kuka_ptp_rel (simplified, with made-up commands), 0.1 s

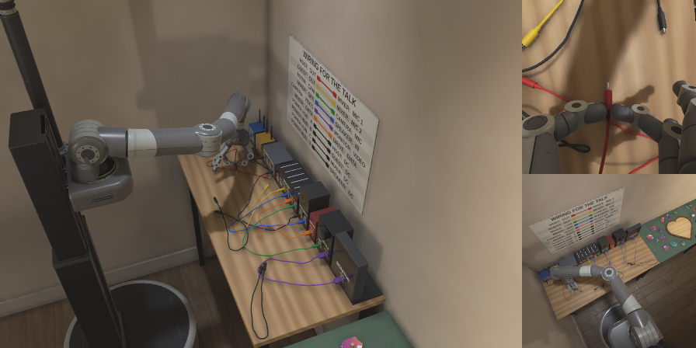R joints 7 101 83 66 125 -120 114, 613 235 65, -18 -26 -95, -97 23 12, 4, tips 0 -15 159, 30 94 177, 0 12 161, -30 95 176. Torso joints 925. Base. Camera 155 -1349 1382, 26 72 -64, 94 -35 -1

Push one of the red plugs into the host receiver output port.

PTP_REL {A1 -1.02, A2 0.50, A3 1.60, A4 -0.17, A5 -2.30, A6 0.01, A7 -5.95}
GRIP(0.0)
SET_thumb({thumb_x 0.0, thumb_y 2.0, thumb_z -2.0})
SET_middle({middle_x 0.0, middle_y -2.0, middle_z -3.0})
SET_torso({t1 -1.9})
